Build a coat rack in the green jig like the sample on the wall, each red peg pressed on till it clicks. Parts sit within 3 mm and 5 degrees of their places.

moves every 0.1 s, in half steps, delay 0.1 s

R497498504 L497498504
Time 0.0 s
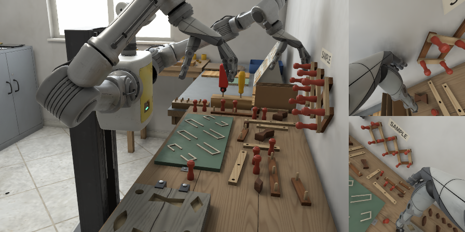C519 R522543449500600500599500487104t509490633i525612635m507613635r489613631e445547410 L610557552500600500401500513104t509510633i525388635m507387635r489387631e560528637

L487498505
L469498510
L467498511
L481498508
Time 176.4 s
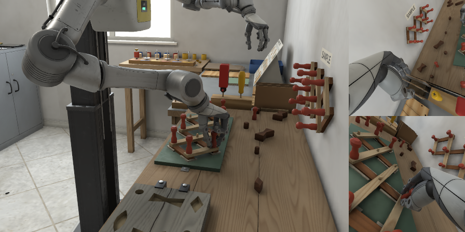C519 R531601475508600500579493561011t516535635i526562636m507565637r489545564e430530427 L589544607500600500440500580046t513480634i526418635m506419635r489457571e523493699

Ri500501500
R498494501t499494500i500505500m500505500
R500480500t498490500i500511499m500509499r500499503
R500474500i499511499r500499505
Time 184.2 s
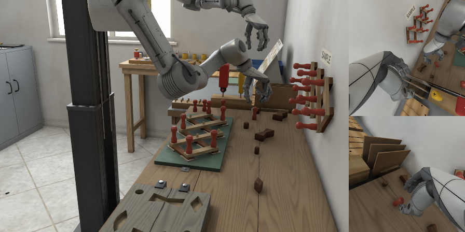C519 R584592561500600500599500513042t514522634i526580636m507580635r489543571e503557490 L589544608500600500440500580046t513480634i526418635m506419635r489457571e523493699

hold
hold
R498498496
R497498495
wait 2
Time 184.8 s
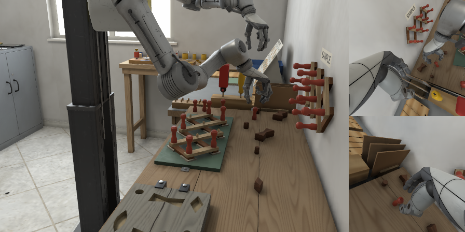C519 R584592561500600500599500513042t514522634i526580636m507580635r489543571e503557490 L589544608500600500440500580046t513480634i526418635m506419635r489457571e523493699

hold
R497520499t500503501i500496500m500497500
R497542499500502500500t501506501i500492500m500493500
R496548497t501509500i500490500m500490500
R496542497t502510500i500489500m500489500
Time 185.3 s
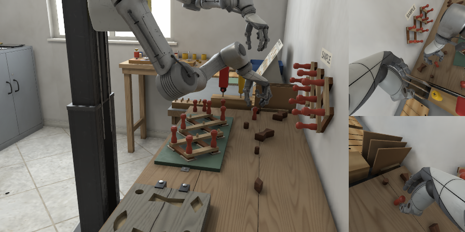C519 R584597561500600500599500513036t514524634i526576636m507577635r489543571e501557490 L589544608500600500440500580046t513480634i526418635m506419635r489457571e523493699

R499530498t502511500i500489500m500489500
R497518499t502510500i500494500m500495500
Rt501503500i500496500m500495500
Rt500503500
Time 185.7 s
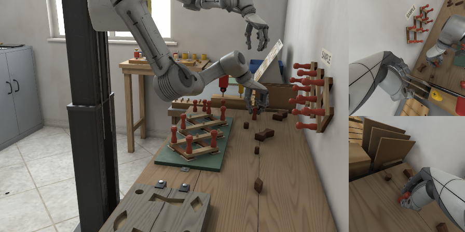C519 R584604561500600500599500513010t516537635i526563636m507564635r489543571e499559491 L589544608500600500440500580046t513480634i526418635m506419635r489457571e523493699

Rt500503499i499496499m500497499
Rt501509497i499495498m500496498r500500497
Rt500506498m500497498
Rt500506498r500500497
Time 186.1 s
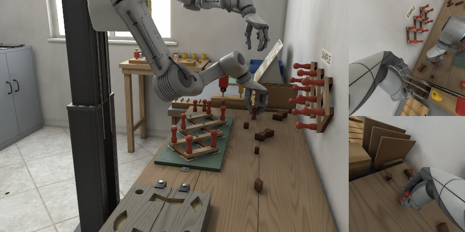C519 R583604561500600500599500512007t517539634i526561636m507562635r489543571e499559491 L589544608500600500440500580046t513480634i526418635m506419635r489457571e523493699

Rt500506498i499496499m500497499r500500497
R498496496t500506498r500500497
R498484496t500506498r500500497
R495470496t500506499r500501497e510494493
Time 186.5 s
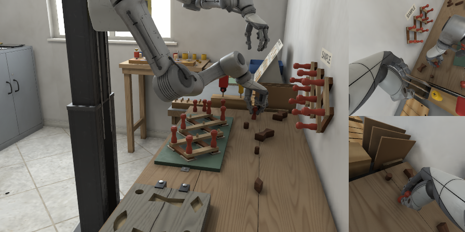C519 R583604561500600500599500512005t517540634i525560635m507561635r489544566e499559491 L589544608500600500440500580046t513480634i526418635m506419635r489457571e523493699

R488454490499504498500t500506499r500501497e508494489
R478442480499510498500t500507498
R460438460499518498500t500507498r500501498
R442444442497526499500t500506498
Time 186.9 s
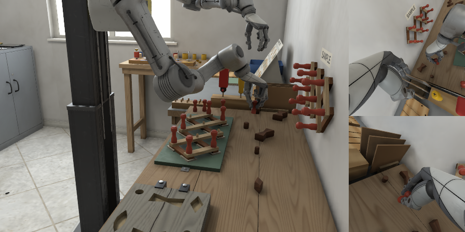C519 R581595559501600500600499509005t517539634i525560635m507561635r489545562e499558489 L589544608500600500440500580046t513480634i526418635m506419635r489457571e523493699

R426462426497532499500t500506498r499501499
R417478417497538499500t500505498e431524473
R415488414497542499500t500505498i500497499e428522475
R414492412496544500500t500507498e424520481
